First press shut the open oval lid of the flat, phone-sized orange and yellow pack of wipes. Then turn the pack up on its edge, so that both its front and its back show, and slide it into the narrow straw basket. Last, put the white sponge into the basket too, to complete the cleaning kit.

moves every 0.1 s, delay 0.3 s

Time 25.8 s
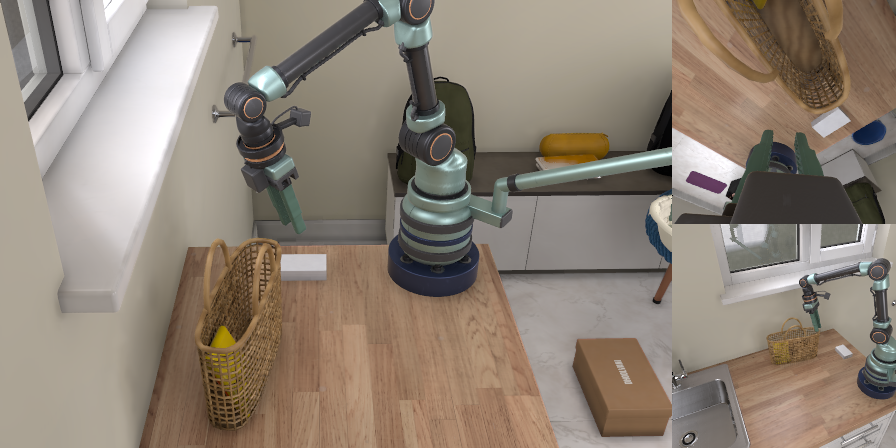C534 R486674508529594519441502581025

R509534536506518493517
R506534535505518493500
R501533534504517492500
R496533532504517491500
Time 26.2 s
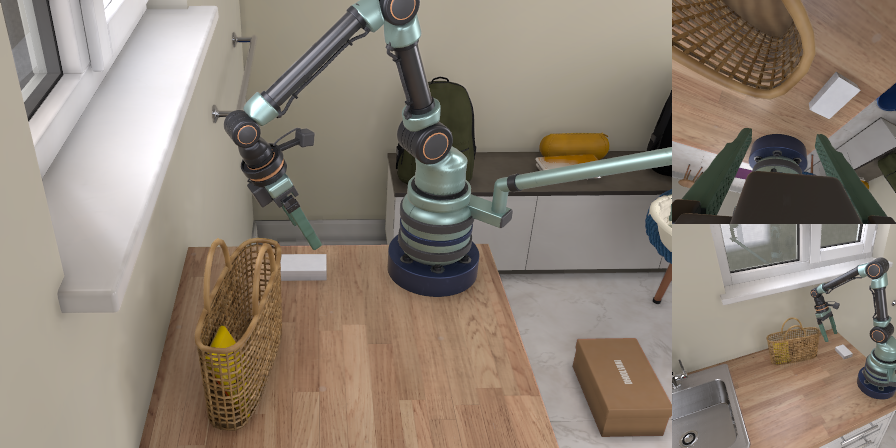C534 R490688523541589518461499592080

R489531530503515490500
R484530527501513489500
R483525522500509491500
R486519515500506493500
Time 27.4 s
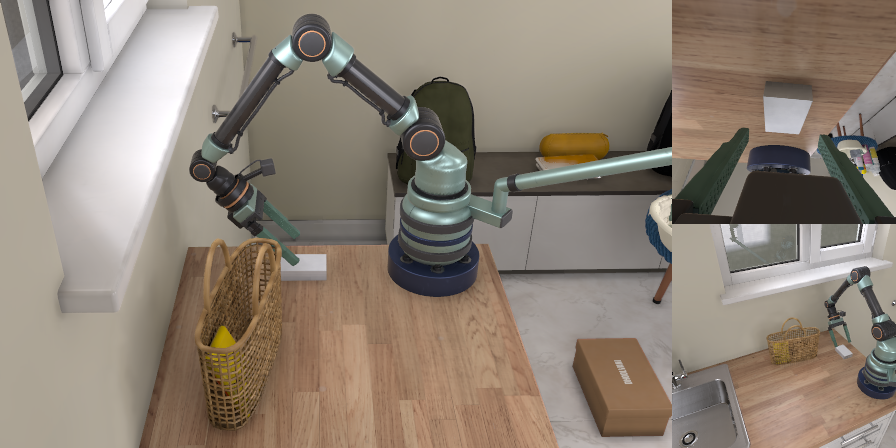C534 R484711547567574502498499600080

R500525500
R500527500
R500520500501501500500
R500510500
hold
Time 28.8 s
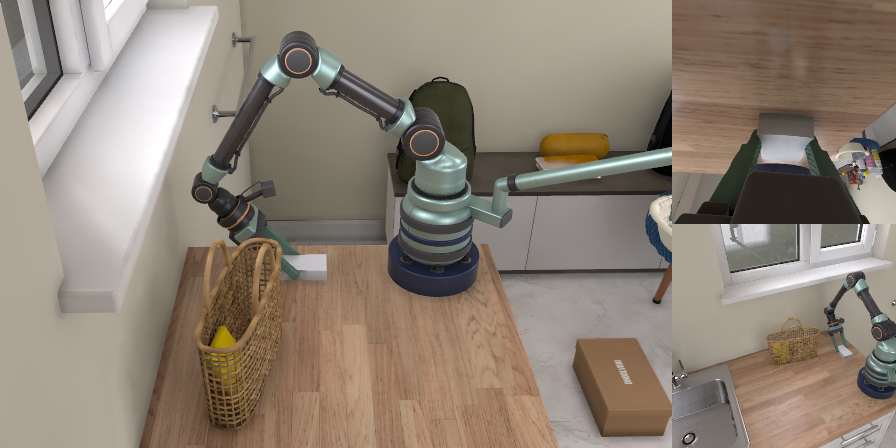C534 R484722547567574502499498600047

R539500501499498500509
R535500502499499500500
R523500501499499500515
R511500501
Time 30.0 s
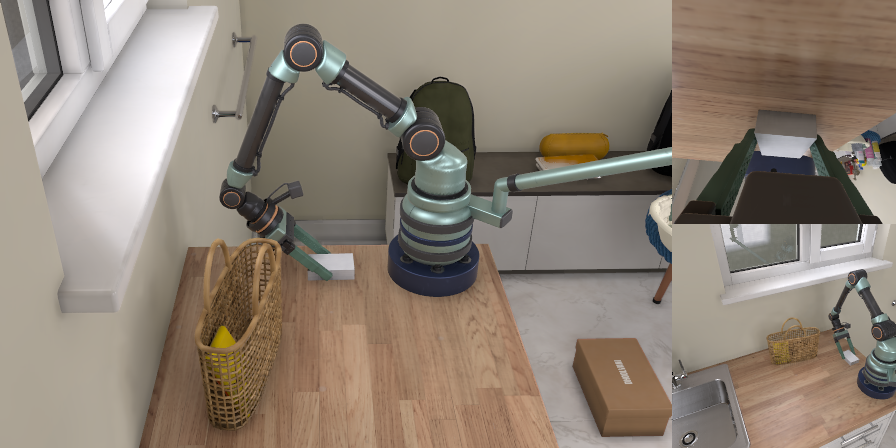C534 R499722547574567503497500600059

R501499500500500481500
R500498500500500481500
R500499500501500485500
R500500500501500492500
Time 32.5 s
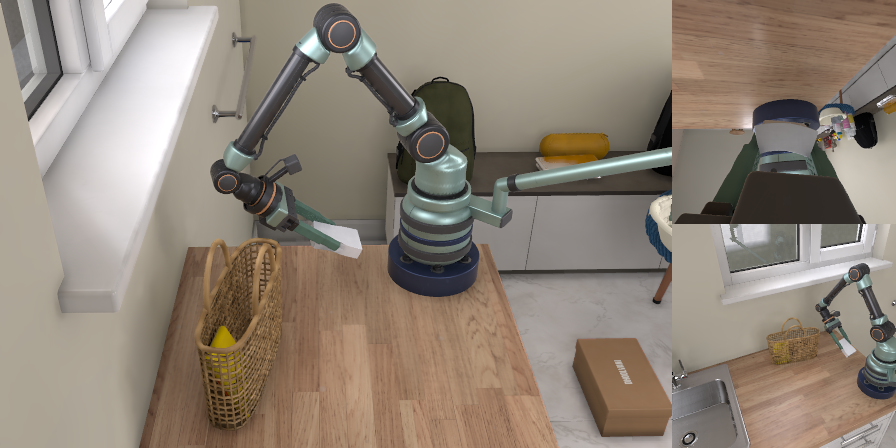C534 R502694533570567524484482597043

R491472455503499519500
R490472453501501519500
R490472452499504519500
R490472451497506518500
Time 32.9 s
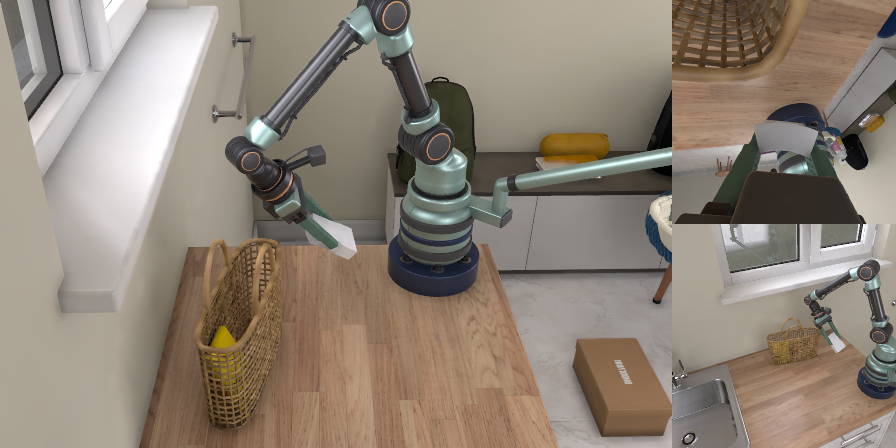C534 R499682515548581533485471594043

R488473451495507517500
R485475450494507515500
R482477449493507513500
R479481448492506511500
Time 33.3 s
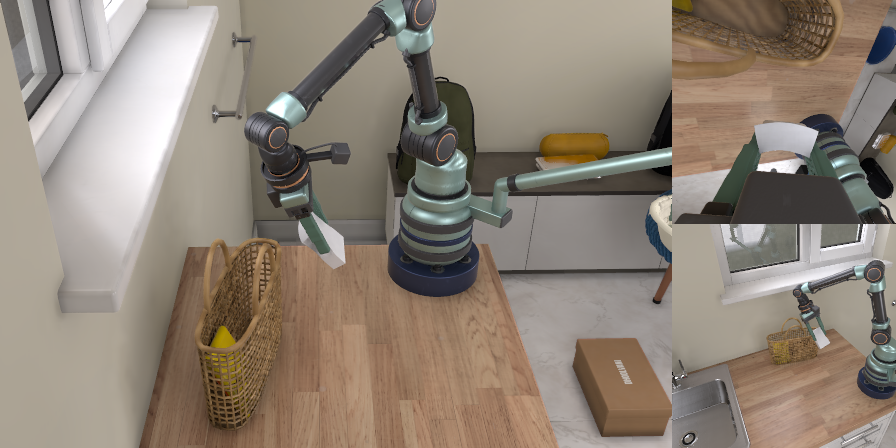C534 R497672497529591529496470595043

R475484448491505510500
R472488448491503509500
R469491449491502507500
R466494451491501507500
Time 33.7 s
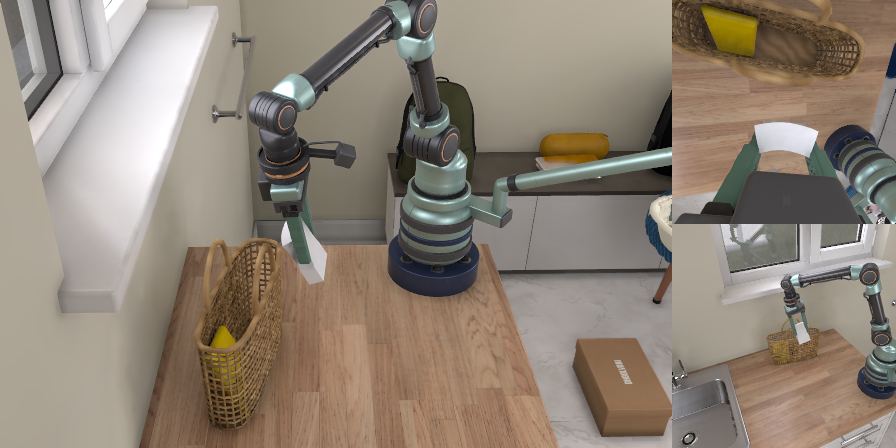C534 R488662473513598516511482598043

R463497457491502507500
R461506479493503505500
R462514504496503503500
R470517518498503502500
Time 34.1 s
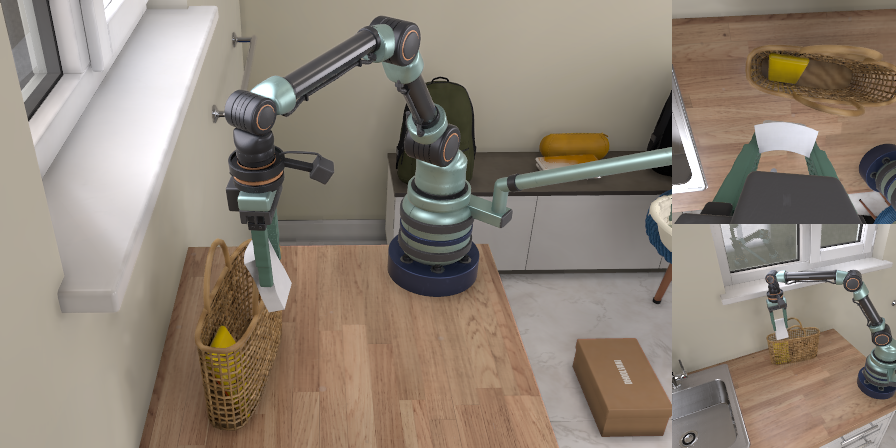C534 R475659453503600504514496599043

R481513520
R490508514499501501500
hold
hold
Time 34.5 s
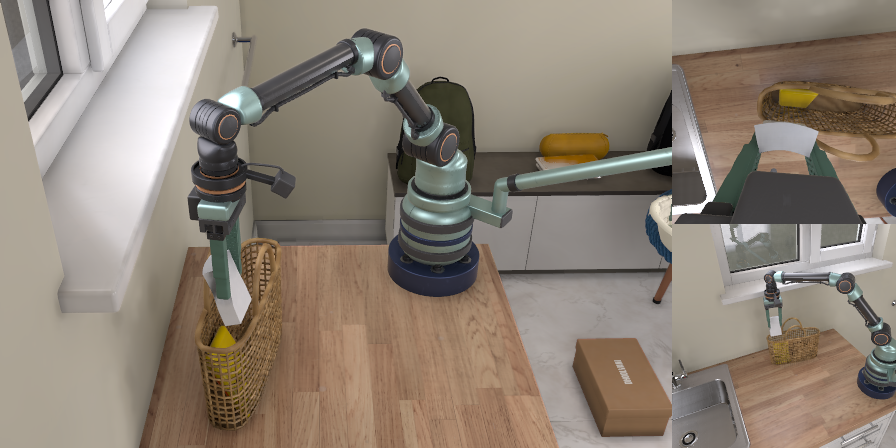C534 R463664457500600500518500598043

hold
R501511502
R501523505
R501533505
R501539502500501500500
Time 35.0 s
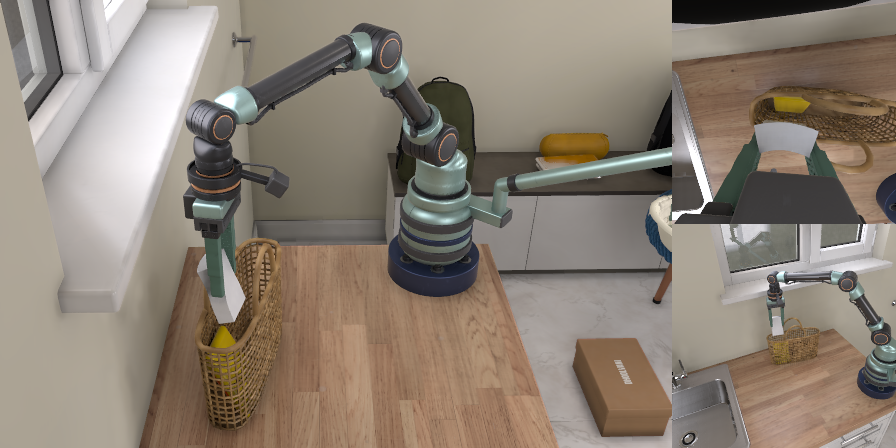C534 R462666458500600500519500598043

R502542500
R503540500
R503534500
R502528499
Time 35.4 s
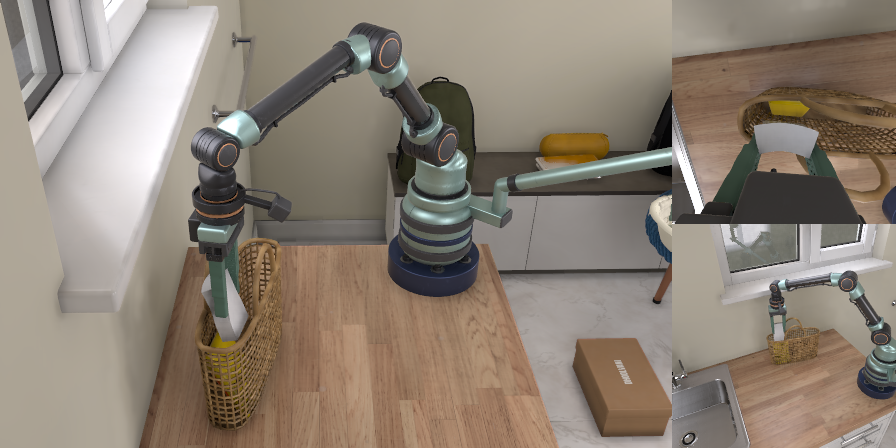C534 R463680460500600500519500598043

R502522499
R502517499500500500515
R501509500
R500503500
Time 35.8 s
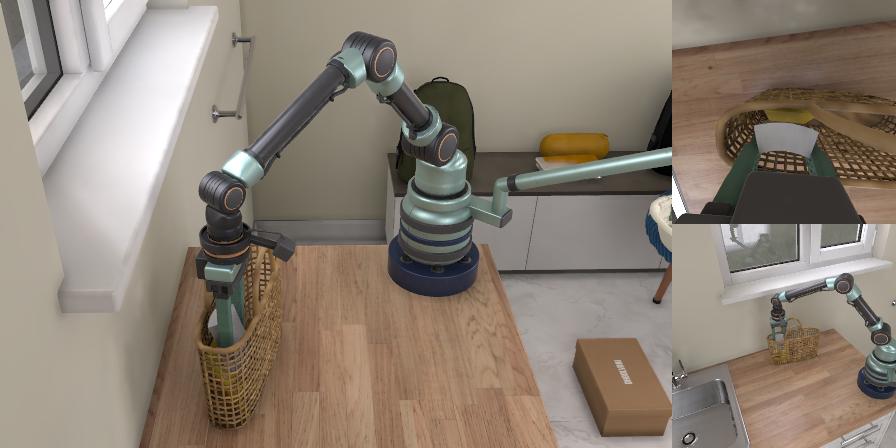C534 R464693460500600500520500598043

hold
hold
R500500500
hold
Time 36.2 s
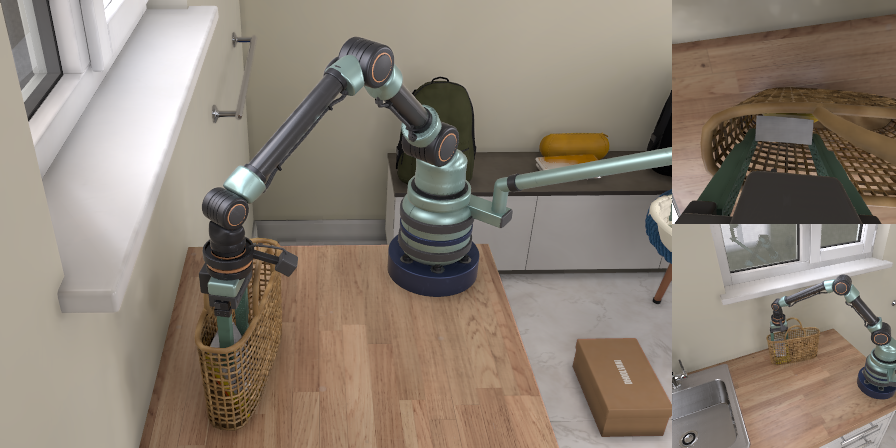C534 R465697460500600500520500598058

hold
R500487500
R500472500
R500458500
R500451500
R502447497500499500500
R505447493498498502500
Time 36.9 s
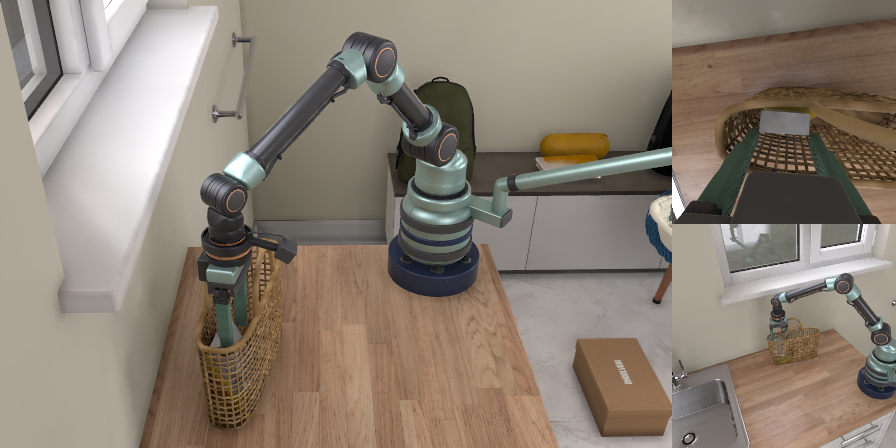C534 R465689460500600500520500598058

R510452485496496504500
R513459479494495505522
R513469478494494505500
R511478482495495504500
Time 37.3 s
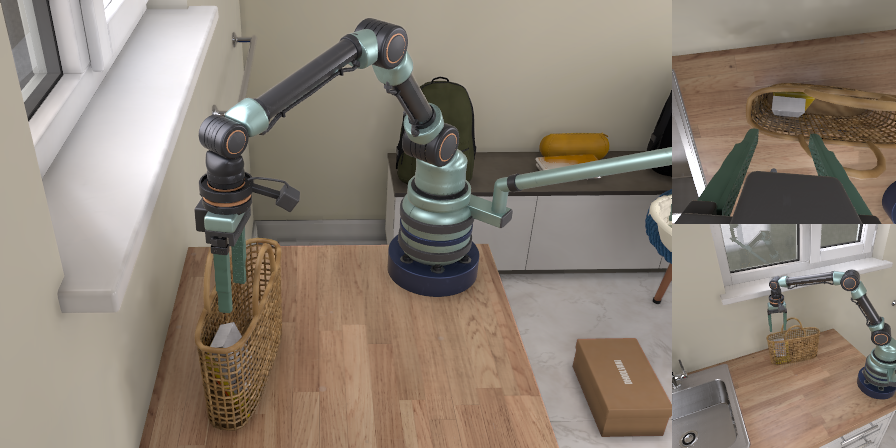C534 R466666456497600497517504599058

R507488489
R503496496499499501500
hold
hold
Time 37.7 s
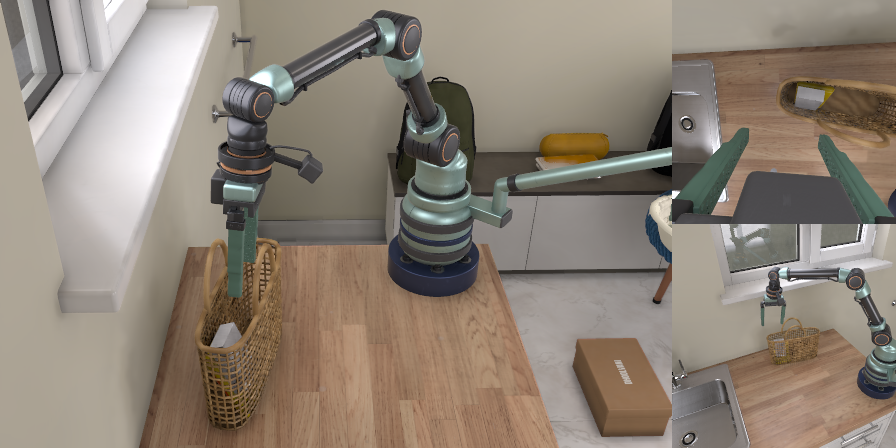C534 R470656450492599490510511599080

hold
R500500500
hold
hold
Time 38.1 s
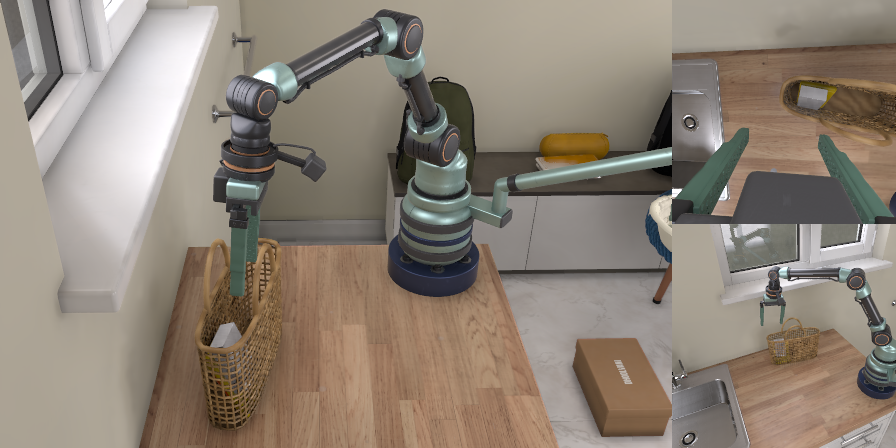C534 R471656449492599489509512599080

hold
hold
hold
hold
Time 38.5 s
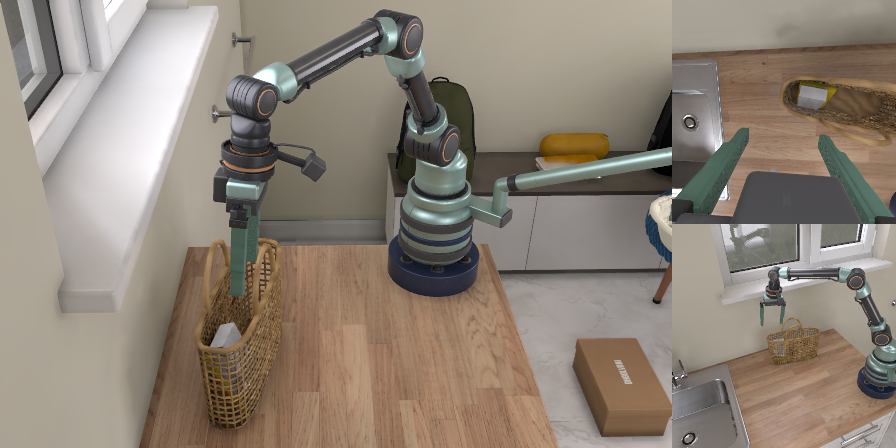C534 R471655449492599489509512599080

hold
hold
hold
hold
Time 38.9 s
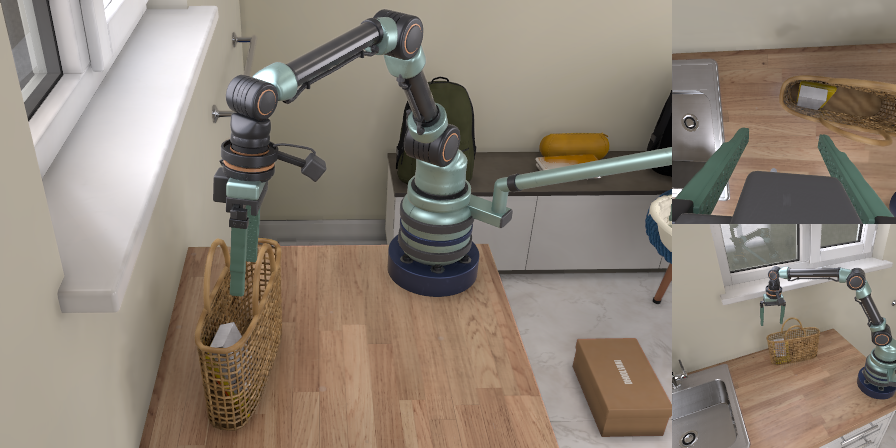C534 R471655449492599489509512599080

done
